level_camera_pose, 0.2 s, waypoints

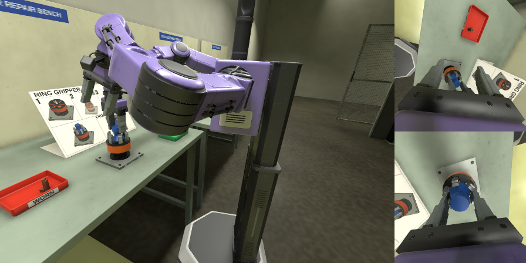R -316 289 706, 0 100 0, 86 0 -50, 55. L -294 149 539, -38 93 2, -89 -37 26, 70. Base. Camera 432, 2 38 93, 100 -6 0
R421572426500600500586500450055 L427537385462593502411463526070 B500500500

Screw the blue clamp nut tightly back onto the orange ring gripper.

R421572427500600500586500450060
